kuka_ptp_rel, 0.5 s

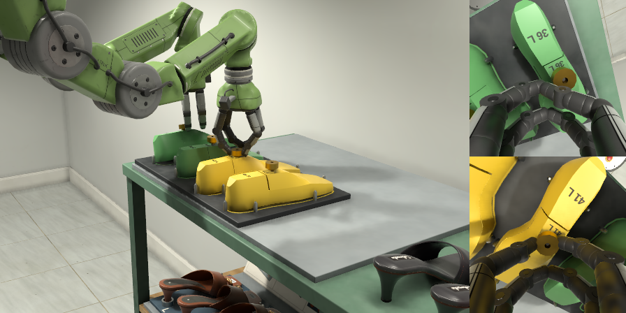R joints -16 20 26 64 130 137 19, 579 -45 103, 5 4 -100, -60 80 0, 18, tips 18 -17 146, 18 17 146, -18 5 141, -18 -5 141. L joints -2 15 33 65 128 139 14, 587 169 109, 6 -3 -100, 44 90 0, 0, tips 18 -2 138, 18 -9 145, -18 -4 144, -18 5 144. Torso joints 802. Base. Camera -124 -1114 474, 52 80 -29, 84 -54 0

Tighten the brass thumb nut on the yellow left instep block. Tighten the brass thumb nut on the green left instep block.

R: PTP_REL {A1 -0.08, A2 2.59, A3 -6.19, A4 4.80, A5 -7.29, A6 4.03, A7 55.86}
R: GRIP(3.0)
R: SET_thumb({thumb_x 0.7, thumb_y -3.2, thumb_z 2.7})
R: SET_index({index_x -1.0, index_y 5.2, index_z 5.2})
R: SET_middle({middle_x 0.0, middle_y 3.7, middle_z 3.6})
R: SET_ring({ring_x 0.0, ring_y -3.7, ring_z 3.7})
L: PTP_REL {A1 -1.35, A2 0.13, A3 -0.25, A4 0.15, A5 -0.08, A6 -0.02, A7 1.33}
L: GRIP(11.6)
L: SET_thumb({thumb_x 0.0, thumb_y 25.8, thumb_z 10.6})
L: SET_index({index_x 0.0, index_y -26.2, index_z 18.9})
L: SET_middle({middle_x 0.0, middle_y -32.3, middle_z 19.5})
L: SET_ring({ring_x 0.0, ring_y 32.8, ring_z 19.4})
